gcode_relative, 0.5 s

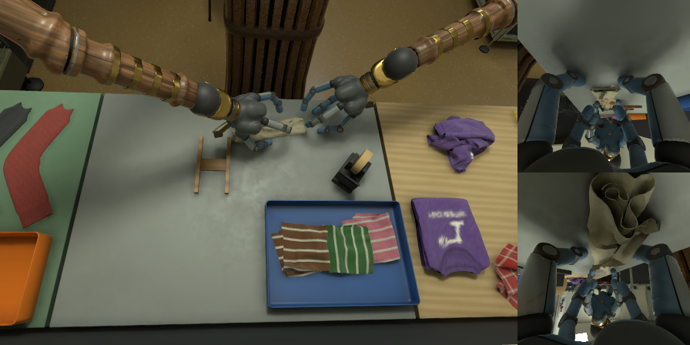R 357 -11 43, -20 69 -70, -82 28 50, 86, tips 0 -53 179, 53 0 179, 0 53 179, -53 0 179. L 320 125 43, 12 -64 -76, 62 65 -45, 72, tips 0 49 183, 54 -4 182, 0 -43 182, -43 0 181. Base. Camera 824 -112 800, -37 7 -93, 1 100 7

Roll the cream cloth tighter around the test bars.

T1 G91 G1 X1.1 Y-3.4 Z-4.9 A0.0 B0.0 C0.0 S59.0
T1 M100 (thumb) 0.0 13.3 -0.6
T1 M100 (index) -11.9 0.5 0.0
T1 M100 (middle) 0.0 -11.1 0.0
T1 M100 (ring) 12.1 0.0 0.1
T2 G91 G1 X0.0 Y0.0 Z0.0 A0.0 B0.0 C0.0 S76.1
